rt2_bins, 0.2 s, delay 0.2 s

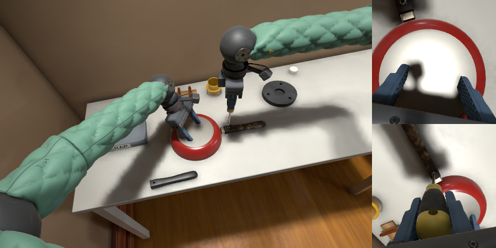R 746 -10 181, 0 0 -100, -84 54 0, 33. L 784 120 62, -34 -30 -89, -66 75 0, 71. Base. Camera 371 284 716, 56 -19 -81, -44 -89 -10

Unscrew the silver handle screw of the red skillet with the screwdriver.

0 128 128 128 128 128 209 255 128 128 128 128 128 128 91 128 128 128
